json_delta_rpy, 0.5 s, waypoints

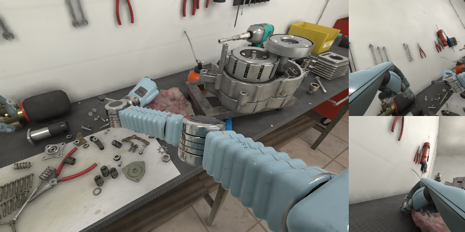R 773 -124 931, 60 -9 -79, 48 -75 45, 0, tips 18 77 127, 19 90 126, 7 71 69, -10 64 58, -22 62 51. L 512 225 1096, 37 -42 -83, -86 17 -47, 3, tips 17 -69 129, 16 -108 127, 7 -69 82, -10 -63 72, -20 -60 62. Head -19 41. Camera 126 -27 1356, 71 -24 -66, -32 -95 0

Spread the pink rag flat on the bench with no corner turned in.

{"right": {"position": {"x": 3.9, "y": 17.4, "z": 25.5}, "rotation": {"roll": 4.4, "pitch": 2.4, "yaw": 2.9}, "thumb": {"thumb_x": 0.2, "thumb_y": 18.3, "thumb_z": -7.8}, "index": {"index_x": 2.3, "index_y": -18.0, "index_z": -7.1}, "middle": {"middle_x": 0.2, "middle_y": -1.7, "middle_z": -1.8}, "ring": {"ring_x": -0.8, "ring_y": -0.3, "ring_z": 0.0}, "little": {"little_x": 1.0, "little_y": -0.3, "little_z": 0.5}}, "left": {"position": {"x": 0.0, "y": 0.1, "z": 0.0}, "grip": 0.02, "thumb": {"thumb_x": -0.9, "thumb_y": 0.2, "thumb_z": -0.9}, "index": {"index_x": -0.3, "index_y": 0.7, "index_z": 0.2}, "middle": {"middle_x": 0.2, "middle_y": 0.0, "middle_z": -0.2}, "ring": {"ring_x": -0.3, "ring_y": -0.3, "ring_z": -0.1}, "little": {"little_x": 0.8, "little_y": 0.0, "little_z": 0.0}}}
